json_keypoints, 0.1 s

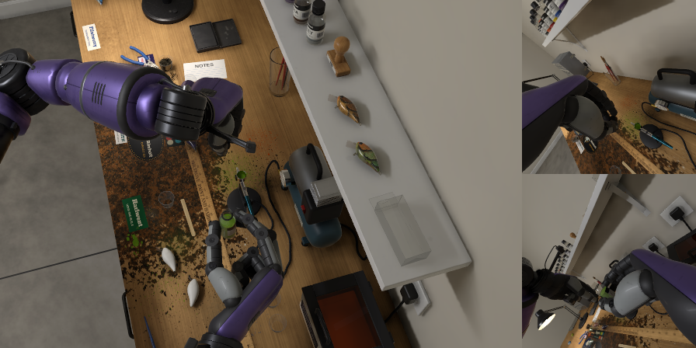R 647 381 245, -8 100 0, 100 8 0, 26, tips 26 54 217, 42 107 220, 10 106 219, -18 75 98, -39 73 89. L 697 615 215, 0 1 -100, -51 -86 -1, 12, tips 26 -62 217, 42 -101 219, 10 -100 219, -18 -75 98, -39 -73 89. Camera 544 -145 1366, 16 48 -86, 96 -29 1
{"right": {"points": [656.3, 261.4, 245.6, 624.2, 379.3, 245.4, 670.4, 382.8, 245.5], "thumb": [26.2, 53.9, 217.3], "index": [41.5, 106.5, 219.6], "middle": [10.2, 106.5, 218.8], "ring": [-17.9, 75.0, 97.9], "little": [-39.0, 72.9, 89.0]}, "left": {"points": [696.3, 614.5, 335.0, 688.3, 601.5, 214.9, 705.0, 629.3, 215.2], "thumb": [26.1, -61.8, 217.2], "index": [41.6, -100.9, 219.0], "middle": [10.3, -99.9, 219.2], "ring": [-17.5, -74.8, 98.1], "little": [-38.8, -73.2, 89.2]}}

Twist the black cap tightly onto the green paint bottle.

{"right": {"points": [656.1, 261.5, 246.0, 631.3, 379.9, 245.7, 663.0, 382.3, 245.7], "thumb": [30.1, 84.7, 207.4], "index": [39.1, 91.3, 214.5], "middle": [9.7, 94.4, 213.8], "ring": [-17.5, 74.9, 98.2], "little": [-38.0, 72.6, 89.1]}, "left": {"points": [693.5, 603.5, 345.0, 688.9, 594.5, 225.0, 698.6, 612.0, 225.0], "thumb": [27.4, -77.4, 212.8], "index": [40.4, -93.3, 216.8], "middle": [10.1, -92.3, 216.1], "ring": [-18.1, -74.9, 98.4], "little": [-37.7, -72.5, 89.3]}}
